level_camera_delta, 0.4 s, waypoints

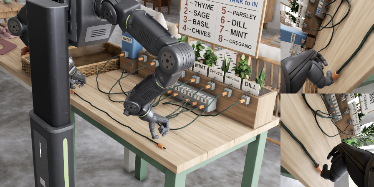R 116 792 1401, 26 91 -31, 77 0 64, 8, tips 14 25 90, 14 55 92, 6 37 62, -8 34 56, -18 32 50. L -293 795 1891, -26 91 32, -77 1 -64, 9, tips 14 -24 91, 14 -55 92, 5 -37 62, -9 -34 56, -18 -33 51. Base. Camera 826, 2 39 92, 100 -4 0

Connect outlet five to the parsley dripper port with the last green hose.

R496508497499501501494t501505498i501494497m500500499r500500498l501501499 L496508495499504500494t501495498i501505498m500500499r500500499l501500498 B500500500
